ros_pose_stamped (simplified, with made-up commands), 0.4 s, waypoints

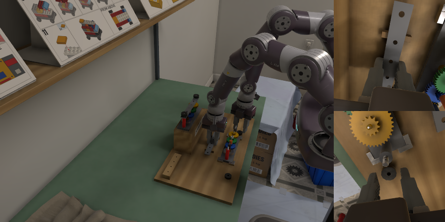R 355 -115 51, 0 0 -100, 97 -24 0, 35. L 450 8 36, 0 0 -100, -100 -2 0, 21. Base. Camera 253 937 789, 34 -77 -54, -91 -40 -1
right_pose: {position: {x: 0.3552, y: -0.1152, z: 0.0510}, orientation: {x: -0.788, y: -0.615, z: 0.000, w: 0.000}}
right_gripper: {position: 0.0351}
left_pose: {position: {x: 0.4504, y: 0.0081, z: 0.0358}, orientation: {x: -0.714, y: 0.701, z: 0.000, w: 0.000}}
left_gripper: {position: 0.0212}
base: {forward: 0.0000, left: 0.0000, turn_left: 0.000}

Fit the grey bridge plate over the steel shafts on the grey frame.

right_pose: {position: {x: 0.3552, y: -0.1152, z: 0.0511}, orientation: {x: -0.788, y: -0.615, z: 0.000, w: 0.000}}
left_pose: {position: {x: 0.4309, y: 0.0073, z: 0.0869}, orientation: {x: -0.714, y: 0.701, z: 0.000, w: 0.001}}
left_gripper: {position: 0.0002}
